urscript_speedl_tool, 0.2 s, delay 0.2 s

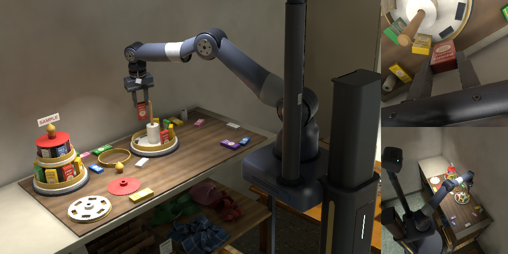R -248 701 1779, -3 99 12, -92 3 -40, 35. Base. Camera 890, -3 42 91, 100 6 0

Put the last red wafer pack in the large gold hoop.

speedl(in_tool([0.010, 0.002, 0.058, 0.00, -0.03, -0.38]), a=5)
rq_move(185)
set_base([0.000, 0.000, 0.00])
